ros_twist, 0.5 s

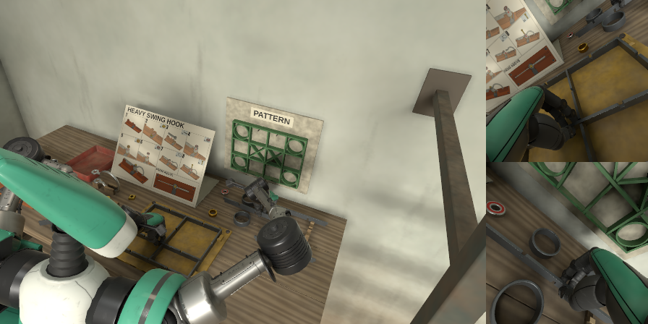R 664 -314 21, -1 -3 -100, 99 -16 -1, 0, tips 15 41 124, 22 55 125, 3 54 125, -10 42 56, -21 39 53. L 421 -23 30, 3 -4 -100, -100 3 -3, 0, tips 14 -38 124, 28 -50 125, 4 -54 125, -9 -41 58, -20 -38 54. Base. Camera -197 -429 851, 80 18 -57, 26 -96 6

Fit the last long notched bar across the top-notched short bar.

right_twist: {linear: {x: -0.009, y: 0.007, z: 0.058}, angular: {x: 0.00, y: 0.00, z: 0.00}}
right_gripper: {position: 0.000}
right_thumb: {thumb_x: 0.000, thumb_y: 0.000, thumb_z: 0.000}
right_index: {index_x: 0.000, index_y: 0.000, index_z: 0.000}
right_middle: {middle_x: 0.000, middle_y: 0.000, middle_z: 0.000}
right_ring: {ring_x: 0.000, ring_y: 0.000, ring_z: 0.000}
right_little: {little_x: 0.000, little_y: 0.000, little_z: 0.000}
left_twist: {linear: {x: 0.001, y: 0.001, z: 0.001}, angular: {x: 0.00, y: 0.00, z: 0.00}}
left_gripper: {position: 0.000}
left_thumb: {thumb_x: -0.012, thumb_y: 0.066, thumb_z: 0.032}
left_index: {index_x: 0.015, index_y: -0.030, index_z: 0.013}
left_middle: {middle_x: -0.002, middle_y: -0.029, middle_z: 0.017}
left_ring: {ring_x: 0.000, ring_y: 0.000, ring_z: 0.000}
left_little: {little_x: 0.001, little_y: -0.001, little_z: -0.001}
cmd_vel: {linear: {x: 0.000, y: 0.000}, angular: {z: 0.000}}
